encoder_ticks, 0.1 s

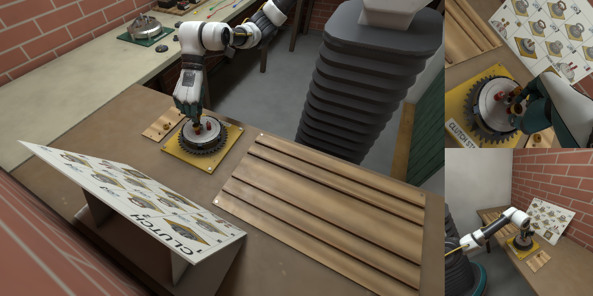R joints 19 33 95 43 -77 -14, 517 -385 87, -1 -1 -100, 95 30 -1, 12, tips 15 28 125, 15 66 125, 6 43 74, -10 40 65, -22 40 58. Torso joints 424. Base. Camera 917 -18 558, -53 -38 -76, -52 85 -6
2261,2427,3132,2532,1168,1893,12,15,28,125,15,66,125,6,43,74,-10,40,65,-22,40,58,424,0,0,2048

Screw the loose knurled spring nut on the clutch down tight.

2348,2452,3008,2737,1078,1546,13,15,28,125,15,66,125,6,43,74,-10,40,66,-22,40,59,424,0,0,2048
